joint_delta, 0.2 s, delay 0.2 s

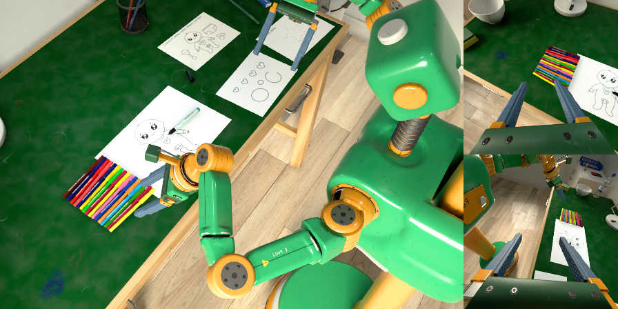R joints 105 48 -75 67 -38 95 -66, 383 -105 994, -8 81 -58, 98 17 10, 80. L joints 85 66 -64 118 -121 98 75, 444 299 879, 58 27 -77, 51 -86 7, 58. Torso joints 625. Camera 23 659 1791, 30 -50 -82, -83 -56 4

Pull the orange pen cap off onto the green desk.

R500501501501502501501500 L498234417158369493638492
